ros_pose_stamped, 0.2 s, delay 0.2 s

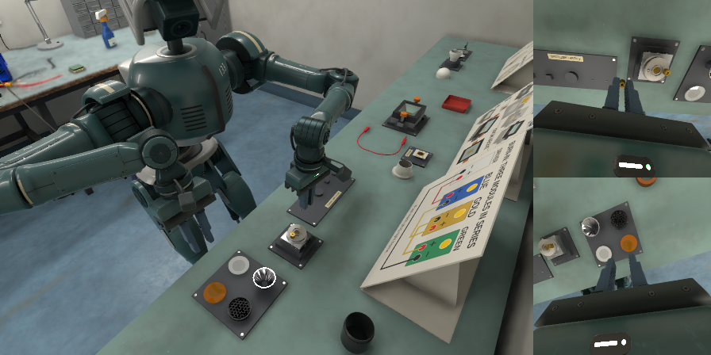R 353 -271 158, 33 -4 -94, -13 -99 0, 24. L 435 -1 98, -1 1 -100, -15 -99 -1, 11. Base. Camera 714 -489 671, -48 58 -66, 79 62 -3
right_pose: {position: {x: 0.3533, y: -0.2711, z: 0.1579}, orientation: {x: 0.983, y: -0.065, z: 0.171, w: 0.009}}
right_gripper: {position: 0.0243}
left_pose: {position: {x: 0.4347, y: -0.0011, z: 0.0977}, orientation: {x: -0.997, y: 0.076, z: 0.003, w: 0.005}}
left_gripper: {position: 0.0106}
base: {forward: 0.0000, left: 0.0000, turn_left: 0.000}

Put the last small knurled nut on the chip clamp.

right_pose: {position: {x: 0.3532, y: -0.2711, z: 0.1578}, orientation: {x: 0.983, y: -0.065, z: 0.171, w: 0.009}}
left_pose: {position: {x: 0.4348, y: -0.0445, z: 0.0897}, orientation: {x: -0.996, y: 0.092, z: 0.000, w: 0.003}}
left_gripper: {position: 0.0069}
base: {forward: 0.0000, left: 0.0001, turn_left: 0.000}
